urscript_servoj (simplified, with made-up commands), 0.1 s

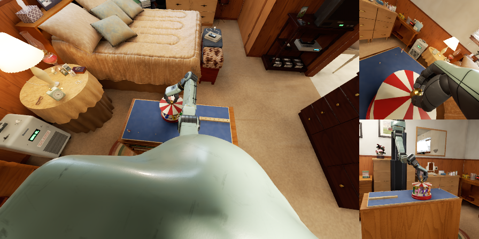R joints -16 37 56 41 -96 -90, 596 297 951, -2 6 -100, -34 94 6, 19, tips 20 34 149, 31 71 150, 8 73 149, -13 48 77. Torso joints 762. Base. Head 21 62. Camera 69 23 1726, 45 17 -88, 37 -93 0
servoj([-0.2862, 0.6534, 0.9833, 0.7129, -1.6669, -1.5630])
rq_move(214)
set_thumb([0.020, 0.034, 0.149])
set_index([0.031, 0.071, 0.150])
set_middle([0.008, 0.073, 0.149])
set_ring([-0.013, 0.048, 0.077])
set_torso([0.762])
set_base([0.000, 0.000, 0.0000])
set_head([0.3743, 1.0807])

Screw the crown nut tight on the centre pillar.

servoj([-0.2865, 0.6514, 0.9881, 0.7127, -1.6620, -1.5542])
rq_move(247)
set_thumb([0.020, 0.044, 0.146])
set_index([0.030, 0.066, 0.148])
set_middle([0.008, 0.069, 0.148])
set_ring([-0.013, 0.048, 0.073])
set_base([0.000, 0.000, 0.0002])
set_head([0.3724, 1.0812])
